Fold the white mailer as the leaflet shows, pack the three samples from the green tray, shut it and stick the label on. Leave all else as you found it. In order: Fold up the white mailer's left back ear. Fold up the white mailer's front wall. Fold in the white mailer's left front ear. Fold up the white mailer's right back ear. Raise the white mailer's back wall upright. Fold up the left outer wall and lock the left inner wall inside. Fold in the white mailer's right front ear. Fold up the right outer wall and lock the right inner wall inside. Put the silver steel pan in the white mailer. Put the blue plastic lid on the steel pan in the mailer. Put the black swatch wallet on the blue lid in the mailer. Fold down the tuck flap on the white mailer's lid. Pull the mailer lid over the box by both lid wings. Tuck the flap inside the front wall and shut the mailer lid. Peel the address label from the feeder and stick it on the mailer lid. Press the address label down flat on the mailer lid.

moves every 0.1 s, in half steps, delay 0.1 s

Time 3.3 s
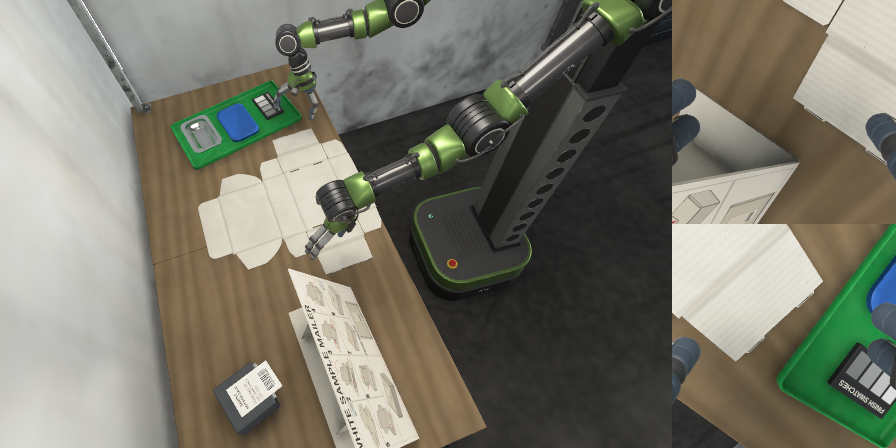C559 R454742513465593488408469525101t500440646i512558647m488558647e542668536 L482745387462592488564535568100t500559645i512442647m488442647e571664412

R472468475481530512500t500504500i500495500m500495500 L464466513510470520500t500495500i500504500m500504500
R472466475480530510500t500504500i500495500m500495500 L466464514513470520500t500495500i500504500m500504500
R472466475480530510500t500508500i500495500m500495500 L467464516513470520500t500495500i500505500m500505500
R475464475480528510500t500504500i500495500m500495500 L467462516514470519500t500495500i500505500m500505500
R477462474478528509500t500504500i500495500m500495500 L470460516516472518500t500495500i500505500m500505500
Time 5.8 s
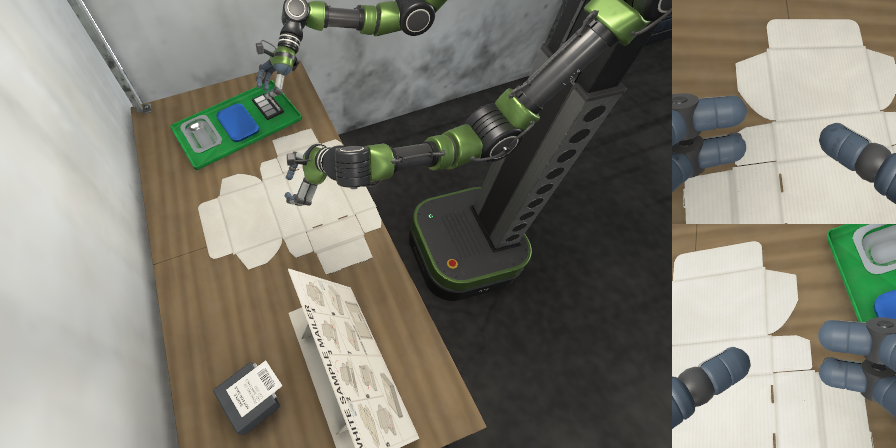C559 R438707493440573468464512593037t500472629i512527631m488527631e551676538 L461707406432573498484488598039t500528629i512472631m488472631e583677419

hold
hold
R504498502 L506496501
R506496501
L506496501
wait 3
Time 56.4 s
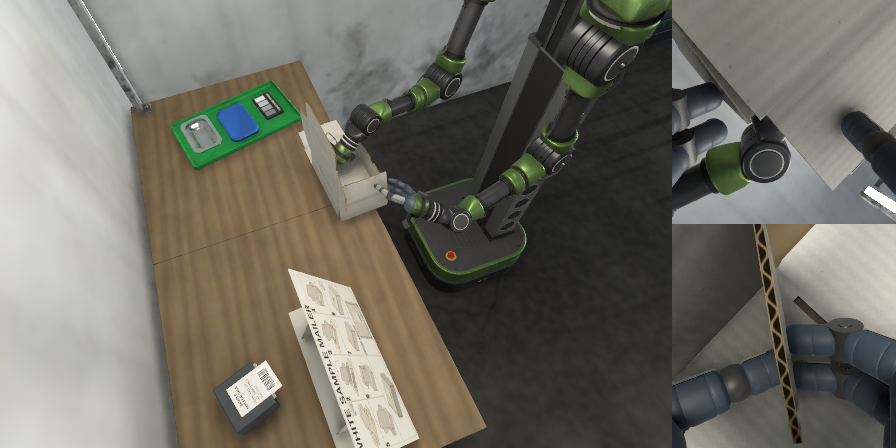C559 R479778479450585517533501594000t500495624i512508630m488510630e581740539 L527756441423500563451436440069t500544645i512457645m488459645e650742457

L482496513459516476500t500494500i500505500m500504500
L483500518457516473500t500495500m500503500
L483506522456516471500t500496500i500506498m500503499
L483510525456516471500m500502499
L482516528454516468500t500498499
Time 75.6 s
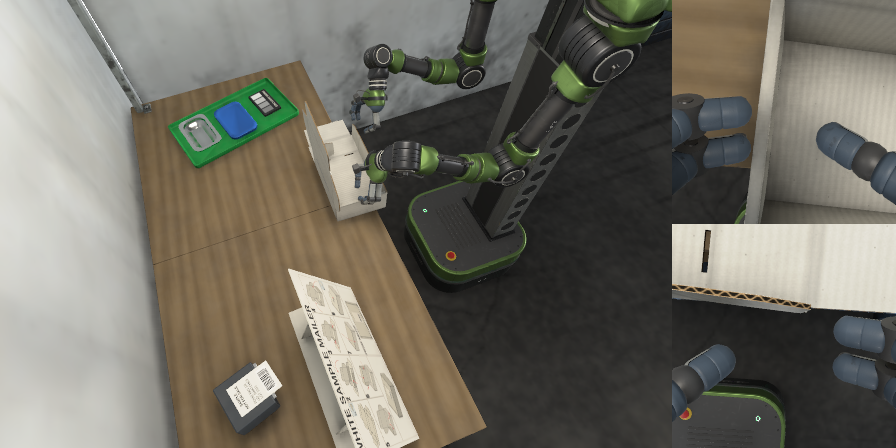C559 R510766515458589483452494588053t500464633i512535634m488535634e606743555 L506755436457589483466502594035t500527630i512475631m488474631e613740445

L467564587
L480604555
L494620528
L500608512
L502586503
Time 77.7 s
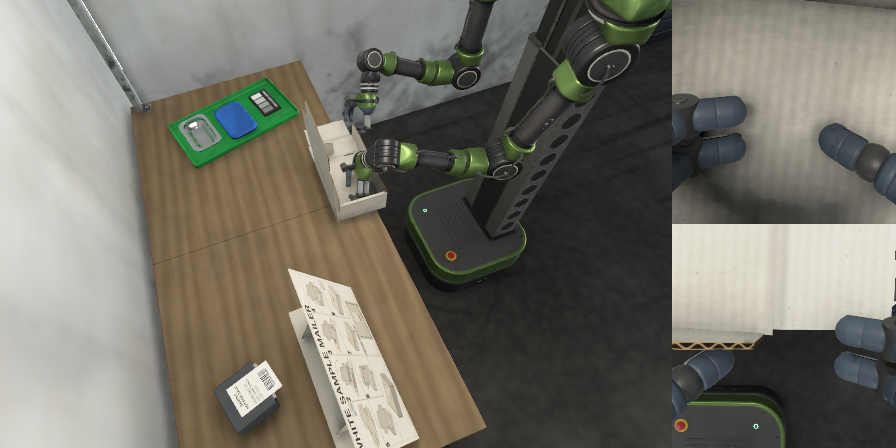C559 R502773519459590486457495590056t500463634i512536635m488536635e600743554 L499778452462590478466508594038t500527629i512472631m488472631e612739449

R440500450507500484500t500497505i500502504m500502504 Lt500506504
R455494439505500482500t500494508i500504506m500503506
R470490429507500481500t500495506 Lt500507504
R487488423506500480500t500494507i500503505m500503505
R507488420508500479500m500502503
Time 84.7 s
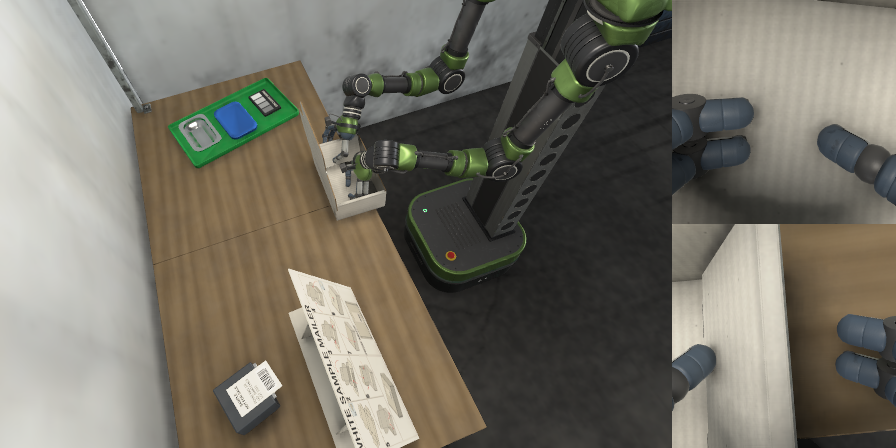C559 R483771491447583482469500595067t500452635i512536636m488536636e586742548 L499778452462590480466507594032t500525627i512477629m488476628e612740449

Rt500504500
Rt500506500 Lt500505503i500496502m500496502
Rt500507500 Li500495502m500495502
Rt500507500 Lt500506502
Rt500507500
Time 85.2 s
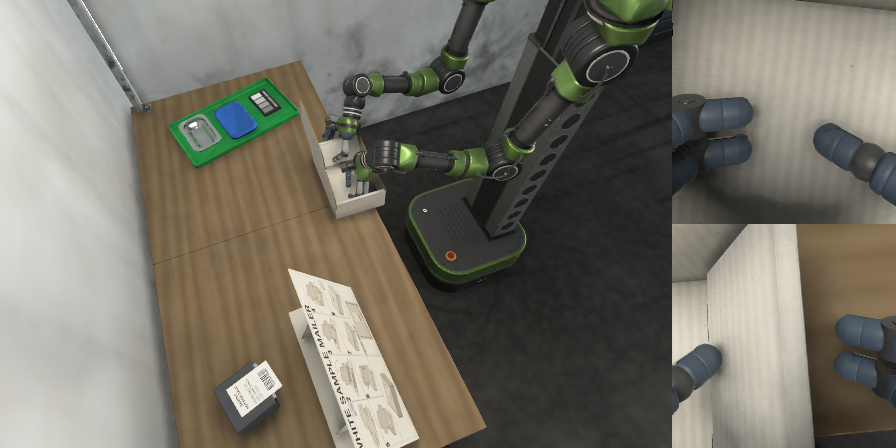C559 R483771491447583482469500595061t500457635i512536636m488536636e586742548 L499778452462590480466507594034t500526629i512475630m488475630e612740449

Rt500506499 Li500499500
R503500501t500505499 Lt500501500
Rt500504499
R504500502
hold
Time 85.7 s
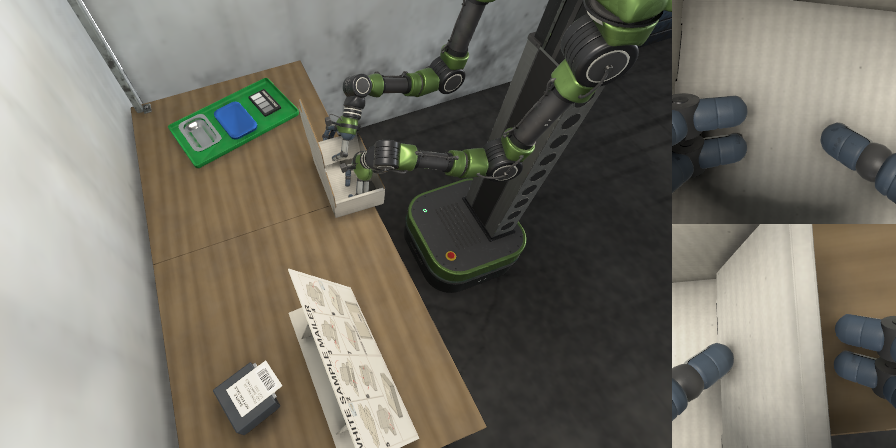C559 R484771491447583482469500595055t500463634i512536636m488536636e587742548 L499778452462590480466507594039t500529629i512473631m488473630e612740449

hold
R503498501
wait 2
Ri500499499m500499499
R499502498t500499500i500495495m500495495
R498506497 Lt500500501
R498506497501500502500i500496496m500496496
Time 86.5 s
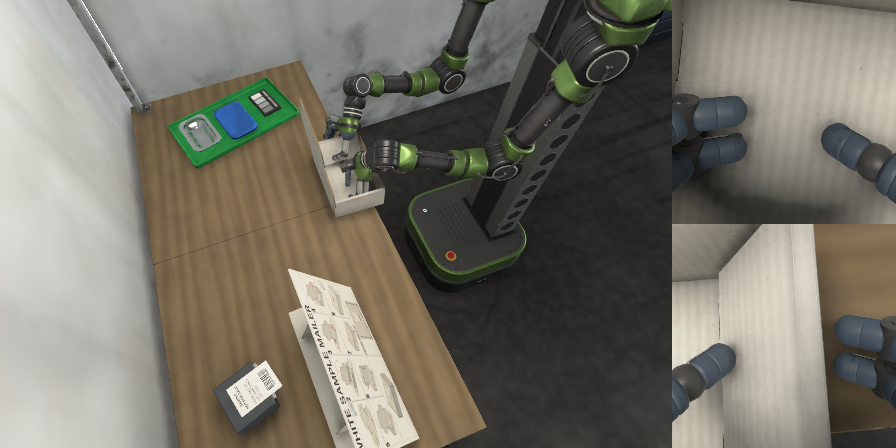C559 R484771491447583483469500595053t500464634i512534634m488534634e587742548 L499778452462590480466507594039t500529629i512473631m488473630e612740449

R498506497i500496499m500497499
R498504497499500503500i500495499m500495499
Ri500495500m500495500
R501502497i500495500m500495500
R501502497i500495500m500495500
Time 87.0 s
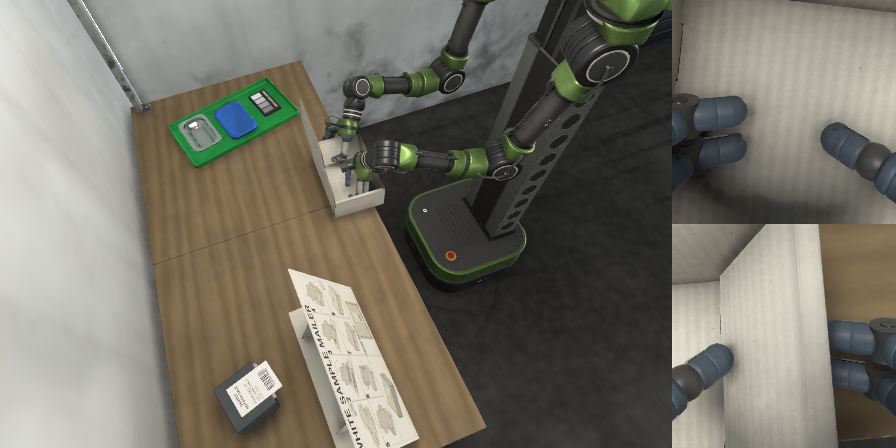C559 R483772490446582482469500595047t500463634i512527630m488527631e587742548 L499778452462590480466507594039t500529630i512473631m488473631e612740449

Ri500495500m500495500
R501502497t500501500i500499500m500499500 Lt500501500
R501500497t500510497i500495498m500495498
Rt500520493i500490495m500490495
R501498497t500525489i500486493m500486493
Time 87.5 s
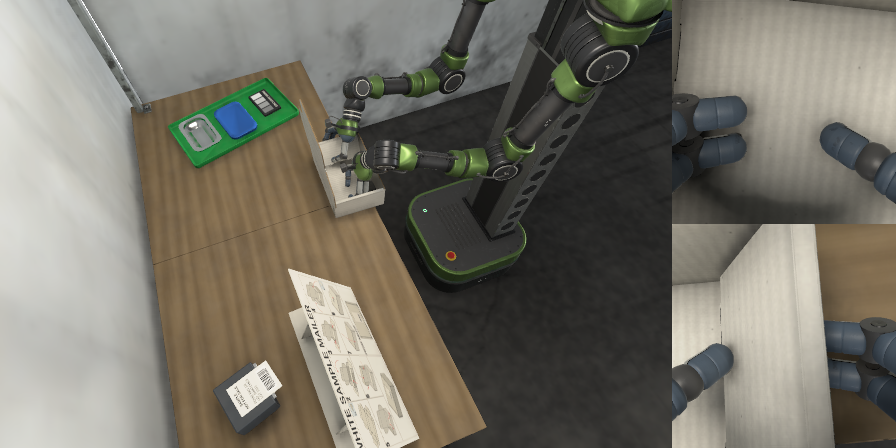C559 R483772490446582482469500595042t500464634i512523631m488523631e587742548 L499778452462590480466507594039t500528630i512472631m488472631e612740449

R501494497t500517493i500487494m500487494
R502492499499500503500t500514490i500482494m500482494
R503492498t500511492i500483495m500483495
R503492498 Lt500502501m500501500
Rt500513492i500485494m500485494 Lt500503501
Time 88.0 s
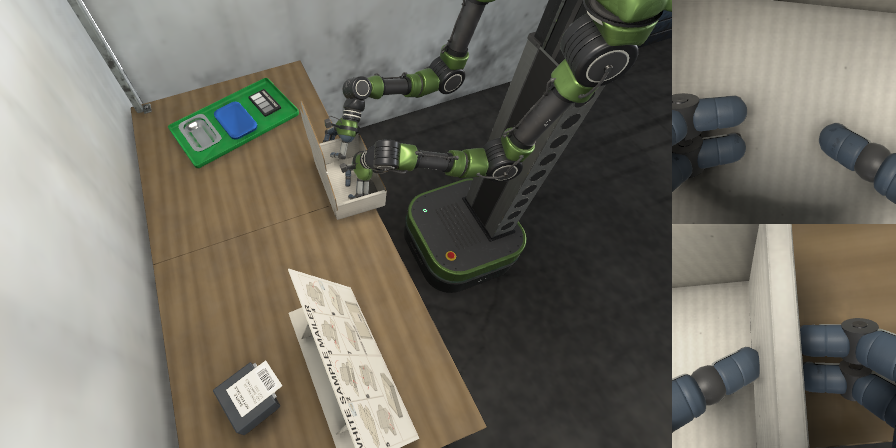C559 R483772490445582482469500595016t500480627i512513628m488513628e587742548 L499778452462590480466507594038t500528629i512472631m488472631e612740449

R503492498t500514492
Rt500514493i500487494m500487494
hold
R502494496t500513494i500488494m500487494 Lt500504502
Rt500512494i500488494m500488494
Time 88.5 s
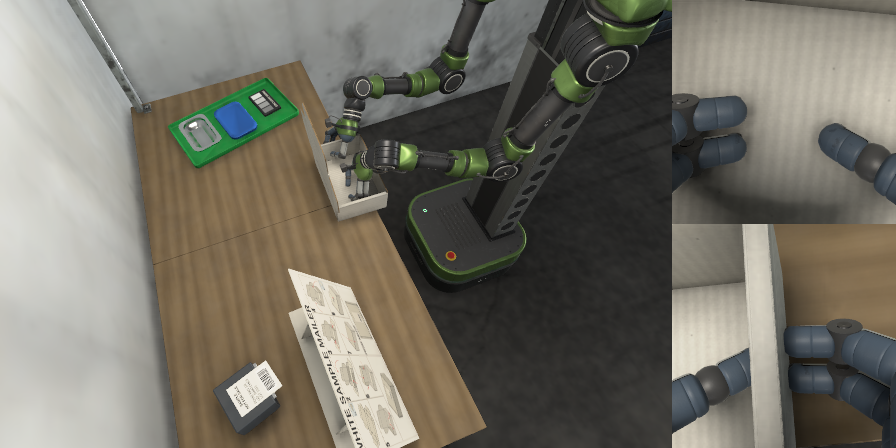C559 R483771490445582482469500595006t500484626i512507627m488507627e587742548 L499777452461590480466507594038t500527628i512472631m488472631e612740449

Rt500512495i500488494m500487494 Lt500505502
Ri500487493m500487493
Rt500513494i500487492m500486492 Lt500505502
Rm500486491
hold
Lt500505503
Ri500486490m500486490
R502496499t500511494i500488491m500487491
R502506499t500507497i500490493m500490493
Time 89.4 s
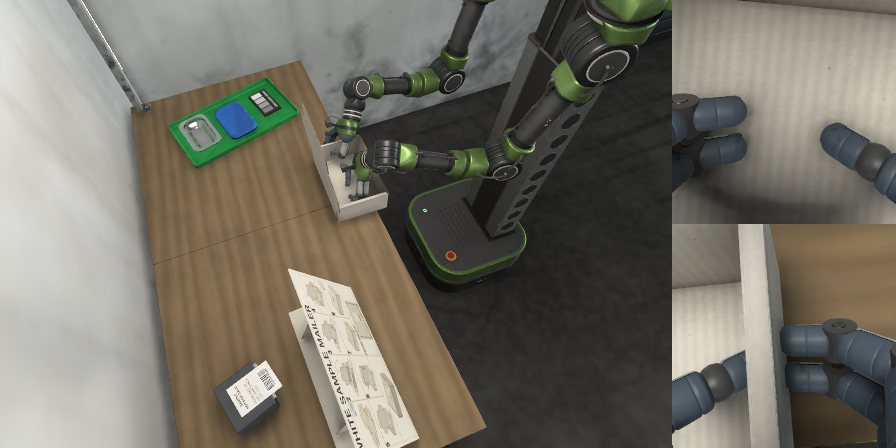C559 R483771489445582482469500595004t500484628i512506629m488506629e587742548 L499777451461590480466506594039t500528629i512472631m488473631e612740449

R503516498t500505499i500491494m500491494
R503526498t500503500i500493495m500492495
R503528498t500503499m500493495
R504536500t500503499i500494496m500494496 Lt500503501
R503540498t500503499i500495497m500495497 Lt500502500
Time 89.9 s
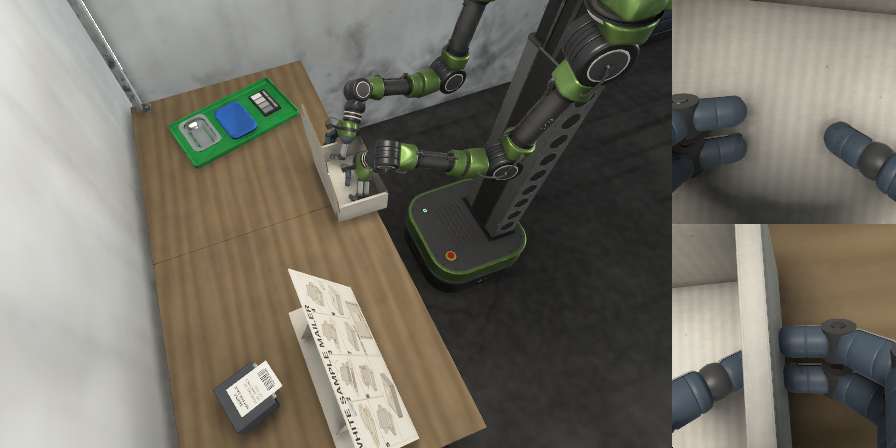C559 R483774490444581482469500595005t500483629i512505628m488505628e587742548 L499778452461590480466506594041t500531631i512472631m488473631e612739449

R503540498i500496498
R503536498 Lt500501500
R503534498502500499500t500505497i500498501m500498501
R503532498
R503522498 Lt500500499
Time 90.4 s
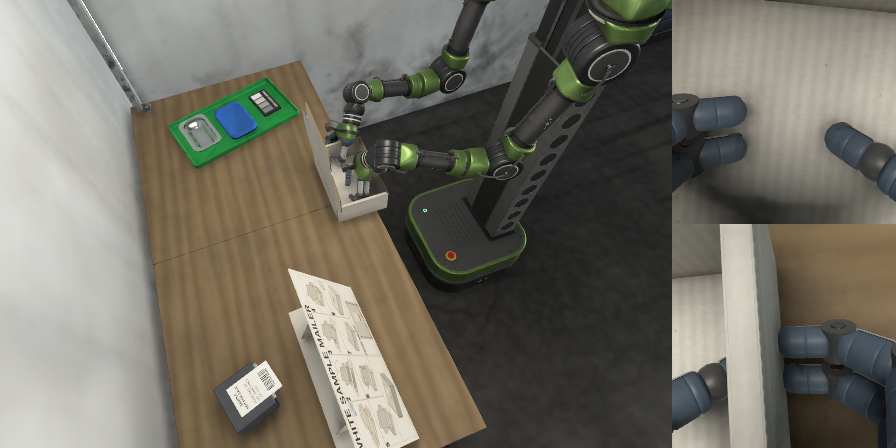C559 R483776489446582481469501595005t500483629i512505628m488505628e586742548 L500778452461590480466507594041t500531630i512472631m488473631e612739449

R502508499 Lt500499499
R502496499
R502488499
R502486499t500504498 Lt500499500
Lt500499501
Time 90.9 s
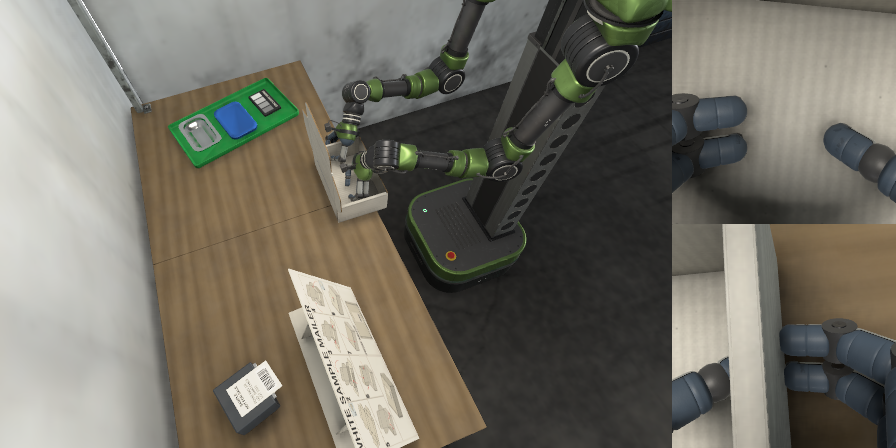C559 R483776489447583482468501595006t500483629i512506630m488506630e586742548 L499778452462590480466507594040t500530629i512472631m488473630e612740449

Rt500503498 Lt500498501m500499501
Rt500504498 Lm500499500
Rm500497499
Rt500505497
Rt500507496i500496498m500495498
Rt500513492i500491495m500491495 L503496498
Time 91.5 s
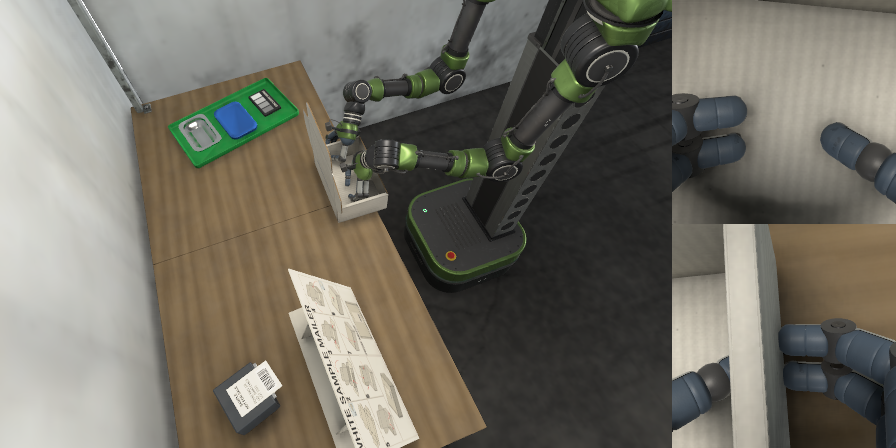C559 R483775489446582482469500595006t500482629i512505630m488505630e587742548 L499777452461590480466506594039t500529630i512472631m488472631e612740449

R500496500t500518487i500488492m500487492 L501490497
R491496496t500518487i500488492 L491490494
R479498492t500518487i500487492m500487491 L478492491
R463498486t500518488 L463494486
R448498481 L448496481t500501500
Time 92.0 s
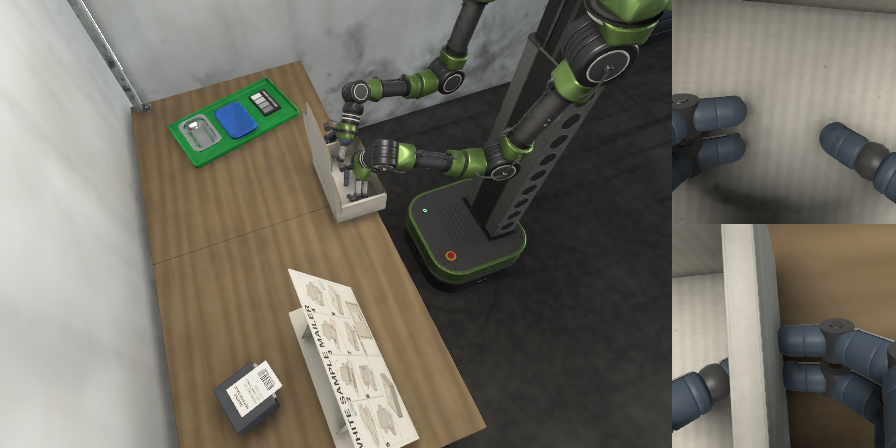C559 R481775489445582482469500595004t500483628i512504629m488504630e586742548 L497776451462590480466507594039t500528630i512472631m488472631e611739449

R436498477 L436498477
R427498475 L426498473
R427498475 L426498473
R433496476 L433496476
R444496478 L445496480
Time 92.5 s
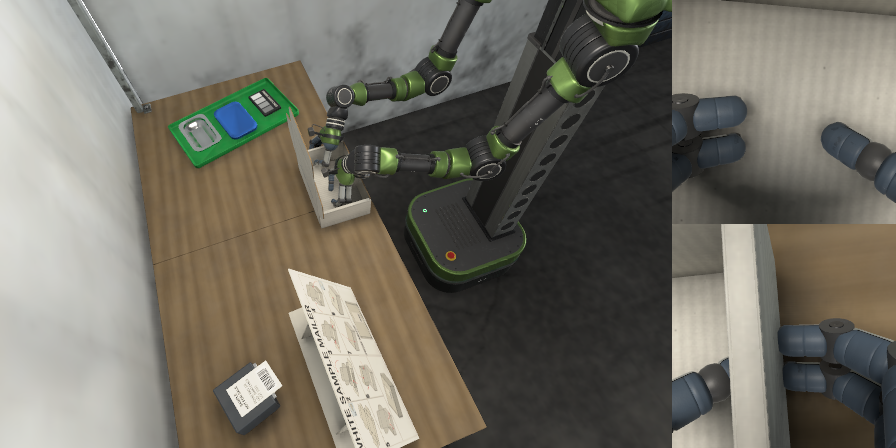C559 R467775484446582482469500595004t500483628i512504629m488504630e574738543 L484776446462590480466507594040t500529630i512472631m488472631e599735447

R457496484t500514491i500490494m500490493 L457496484
R475496490t500505497i500496498m500496498 L475498490
R488496496t500499500i500501500m500501500 L487498494
R496496498t500498500i500502500m500502500
R500496500t500500499i500501500m500501500
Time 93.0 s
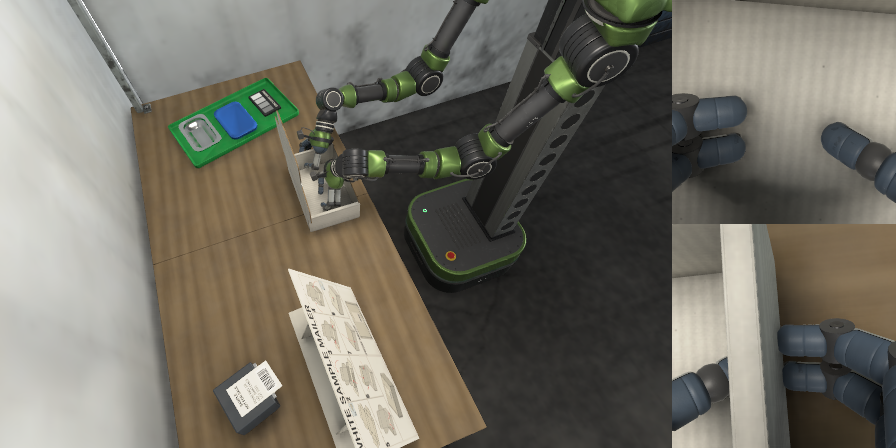C559 R460775481445582482469500595006t500482629i512505630m488505630e566735540 L477776443462590480466507594040t500529630i512472631m488472631e591730446

R502496499t500499500i500501500m500501500
R502496499t500496500i500504500m500504500
R502494499t500493500i500512500m500514500
Rt500495500i500510500m500511500
R503494501t500495501i500511501m500511501 L503498501
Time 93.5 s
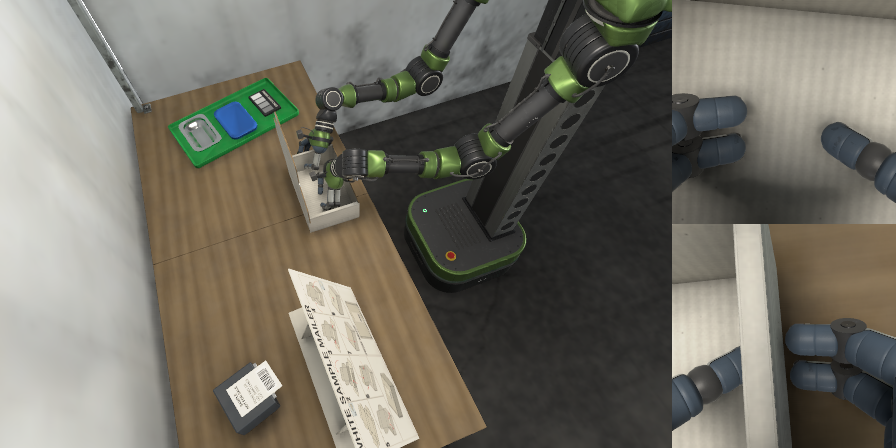C559 R460774481445582482469500595019t500476629i512512630m488513630e565735540 L476776443462590480466507594040t500529630i512472631m488472631e590730446

Rt500500501i500507501
Rt500503500
Rt500504500
Rm500501500
hold
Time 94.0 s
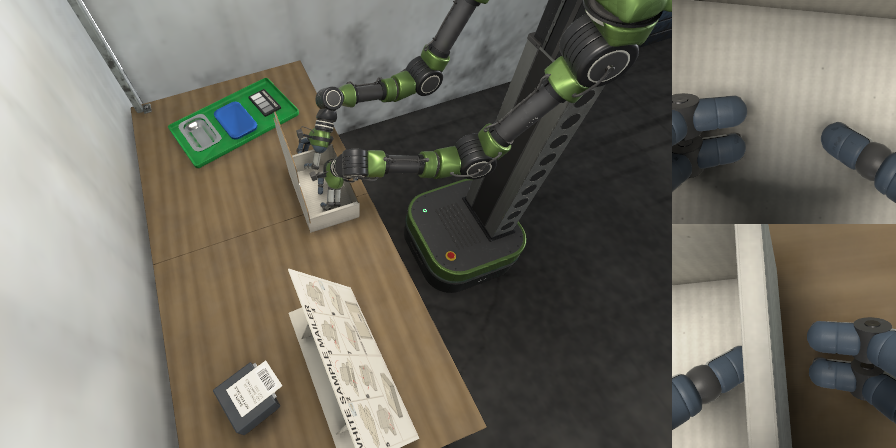C559 R460774481445582482469500595026t500477629i512521630m488521631e565735540 L477776443462590480466507594040t500529630i512472631m488472631e590730446

hold
hold
hold
R504496500
R506496501
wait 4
R513460501t500498500i500502500m500501500 L503466501
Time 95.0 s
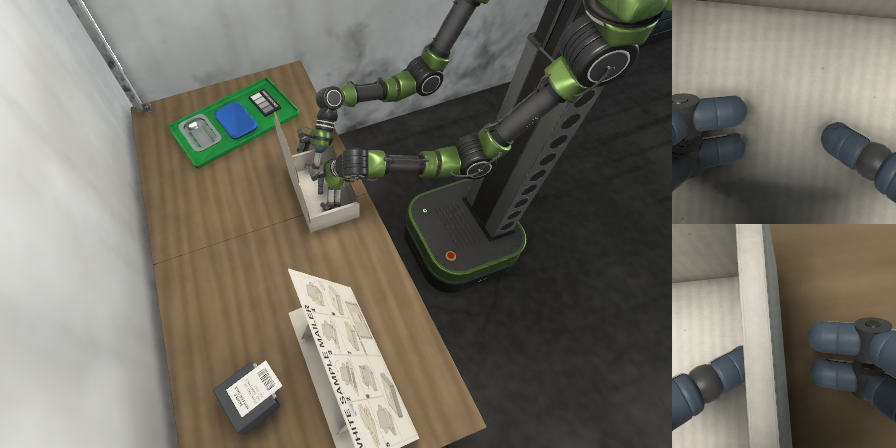C559 R460773481445582482469500595026t500478629i512521630m488521631e566735540 L477776443462590480466507594040t500529630i512472631m488472631e590730446

R525422503t500497500i500503500m500503500 L506434501
R535388507 L506406501
R538382507 L508398502
R528412506 L508394502
R517450504 L508400502
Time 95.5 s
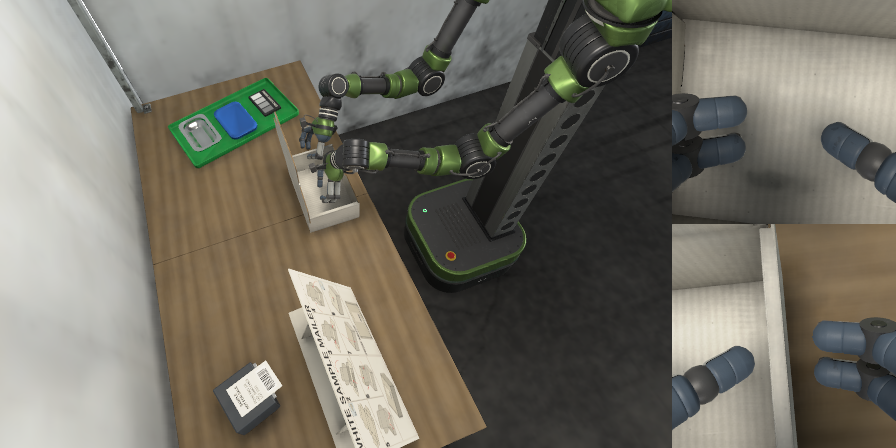C559 R465759482445582482469500595031t500475629i512524631m488524631e567736540 L477764444461590480466507594040t500529630i512472631m488472631e589730446

L506426501
hold
hold
hold
hold
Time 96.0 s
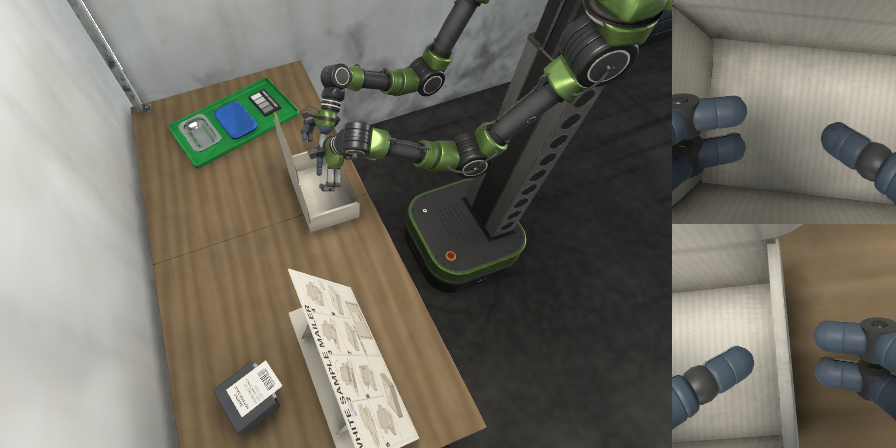C559 R466753482445582482469500595032t500475629i512524631m488524631e567736540 L478751444461590480466507594040t500529630i512472631m488472631e587728445

hold
L503498501
R503488501e497488499 L503488501e497488499
R503472501e497472499 L503472501e497472499
R503454501e496456498 L503454501e497456499
R503448501e497446499 L503448501e497446499
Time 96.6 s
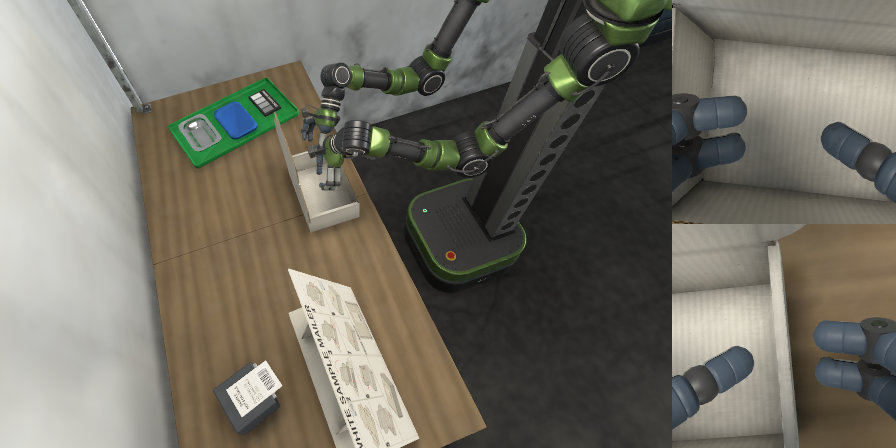C559 R466752482445582482469500595032t500475629i512524631m488524631e567735540 L478750444462590480466507594040t500529630i512472631m488472631e587727445

R502454499e497452499 L503454501e497452499
R502470499e497468499 L502470499e497468499
hold
L502494499
hold
